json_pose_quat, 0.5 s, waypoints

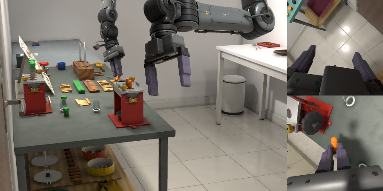R 185 -379 155, 8 50 -86, 32 -83 -45, 14. L 527 493 328, 18 44 -88, 29 -88 -37, 94. Base. Camera 1136 1326 593, -52 -81 -27, -84 54 0
{"right": {"position": [0.185, -0.379, 0.155], "rotation": [0.248, -0.954, -0.148, -0.078], "gripper": 0.014}, "left": {"position": [0.527, 0.493, 0.328], "rotation": [0.210, -0.962, -0.127, -0.120], "gripper": 0.094}, "base": [0.000, 0.000, 0.000]}

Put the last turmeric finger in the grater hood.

{"right": {"position": [0.202, -0.334, 0.197], "rotation": [0.249, -0.961, 0.092, 0.082], "gripper": 0.011}, "left": {"position": [0.527, 0.493, 0.329]}}
